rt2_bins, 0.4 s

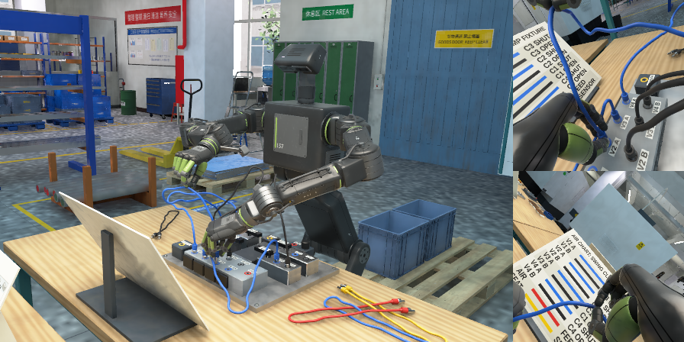R 639 105 272, 51 6 -86, 78 38 50, 0, tips 17 34 107, 20 49 108, 7 45 63, -10 43 56, -22 42 51. L 582 182 97, -8 -29 -95, -74 66 -14, 7, tips 15 -37 124, 23 -59 125, 6 -58 125, -10 -40 61, -21 -40 55. Base. Camera 1359 1123 612, -68 -70 -23, -72 69 3

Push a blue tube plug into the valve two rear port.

0 128 127 124 128 128 128 255 128 128 128 128 128 128 128 128 128 128 128 128 128 128 128 128 128 124 128 128 128 255 128 127 128 128 128 128 128 129 128 128 127 125 127 128 125 128 128 128
